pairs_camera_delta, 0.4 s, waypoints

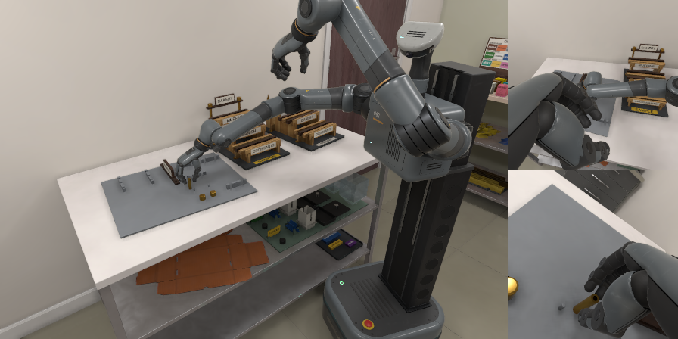R -262 40 1346, -2 89 46, -94 14 -32, 23, tips 16 27 124, 25 66 124, 6 67 125, -14 67 121. L 115 -284 939, 32 53 78, 90 9 -43, 29, tips 17 -24 123, 26 -70 125, 6 -70 124, -15 -70 121. Base. Camera 728, -3 -88 -48

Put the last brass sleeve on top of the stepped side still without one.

R: position x=+0 y=+0 z=+0 rotation rx=+0.0 ry=-0.2 rz=-0.1 grip=-14 thumb thumb_x=+0 thumb_y=+8 thumb_z=+0 index index_x=+0 index_y=-6 index_z=+0 middle middle_x=+0 middle_y=-8 middle_z=+0 ring ring_x=+0 ring_y=-8 ring_z=+0 | L: position x=+0 y=+0 z=+0 rotation rx=-0.1 ry=+0.2 rz=+0.1 grip=-1 thumb thumb_x=+0 thumb_y=+0 thumb_z=+0 index index_x=+0 index_y=+1 index_z=+0 ring ring_x=+0 ring_y=+0 ring_z=+0 | base forward=+0 left=+0 turn_left=+0.0
